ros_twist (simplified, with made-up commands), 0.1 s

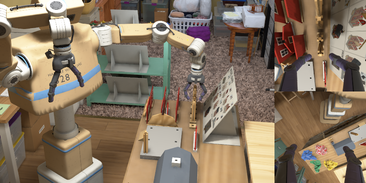R 336 -233 535, 0 0 -100, 0 100 0, 126, tips 0 -74 146, 0 74 147. L 384 599 166, -1 -2 -100, 86 50 -2, 48, tips 0 32 146, 0 -32 146. Base. Camera 1335 -1039 1181, -57 68 -46, 77 63 -1

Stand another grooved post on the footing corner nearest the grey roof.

right_twist: {linear: {x: 0.000, y: 0.000, z: 0.000}, angular: {x: 0.00, y: 0.00, z: 0.00}}
right_gripper: {position: 0.126}
right_thumb: {thumb_x: 0.000, thumb_y: 0.000, thumb_z: 0.000}
right_index: {index_x: 0.000, index_y: 0.000, index_z: 0.000}
left_twist: {linear: {x: 0.000, y: 0.000, z: 0.000}, angular: {x: 0.00, y: 0.00, z: 0.00}}
left_gripper: {position: 0.048}
left_thumb: {thumb_x: 0.000, thumb_y: 0.000, thumb_z: 0.000}
left_index: {index_x: 0.000, index_y: 0.000, index_z: 0.000}
cmd_vel: {linear: {x: 0.000, y: 0.000}, angular: {z: 0.00}}
